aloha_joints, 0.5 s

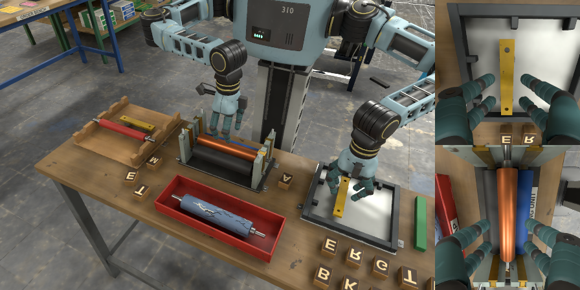R joints 87 16 -86 91 -93 93 73, 453 0 948, 0 0 -100, -100 -2 0, 46, tips 18 -31 131, 19 31 131, -19 31 131, -19 -31 131. L joints 68 71 -76 105 -99 85 125, 450 342 879, 0 0 -100, -2 100 0, 34, tips 19 25 131, 19 -25 131, -19 -25 131, -19 25 131. Torso joints 679. Base. Camera 1025 273 1469, -65 -35 -67, -46 89 -1
[1.182, 1.235, -1.321, 1.837, -1.728, 1.488, 2.185, 0.30, 0.019, 0.025, 0.131, 0.019, -0.025, 0.131, -0.019, -0.025, 0.131, -0.019, 0.025, 0.131, 1.517, 0.285, -1.503, 1.584, -1.624, 1.624, 1.272, 0.41, 0.018, -0.031, 0.131, 0.019, 0.031, 0.131, -0.019, 0.031, 0.131, -0.019, -0.031, 0.131, 0.679, 0.000, 0.000, 0.000]

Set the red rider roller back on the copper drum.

[1.182, 1.235, -1.321, 1.837, -1.728, 1.489, 2.186, 0.30, 0.018, 0.025, 0.131, 0.019, -0.025, 0.131, -0.019, -0.025, 0.131, -0.019, 0.024, 0.131, 1.556, 0.536, -1.449, 1.709, -1.568, 1.689, 1.148, 0.40, 0.019, -0.031, 0.131, 0.019, 0.031, 0.131, -0.019, 0.031, 0.131, -0.019, -0.031, 0.131, 0.679, 0.000, 0.000, 0.000]
